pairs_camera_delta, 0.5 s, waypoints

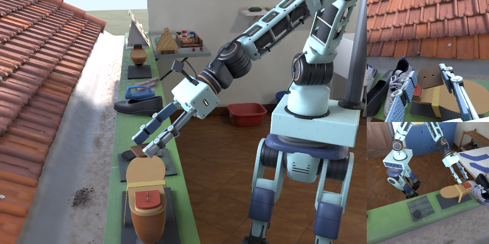R -82 45 848, -72 68 -12, -45 -34 82, 56. Base. Camera 609, -2 -92 -39

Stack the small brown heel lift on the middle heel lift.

position x=+0 y=+0 z=+1 rotation rx=-0.1 ry=-0.1 rz=-0.1 grip=-9 | base forward=+61 left=+37 turn_left=+1.2
